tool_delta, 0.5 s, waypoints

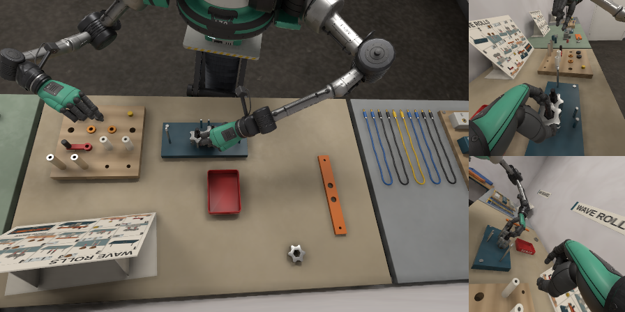R -336 706 416, 45 86 -23, 77 -51 -39, 19, tips 15 23 124, 15 71 126, 6 43 74, -10 40 66, -22 39 60. L 1 822 441, -27 86 42, 84 0 55, 39, tips 15 -20 124, 23 -74 125, 7 -73 125, -10 -42 56, -22 -42 51. Base. Camera 924, 9 91 40, 100 -9 0

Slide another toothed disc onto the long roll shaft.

R500500500500500500499t499499500i499500500m500500500r500500499l501500500 L499500501500500500504t500503500i500497500m500497500r500500500l500500500 B500500500
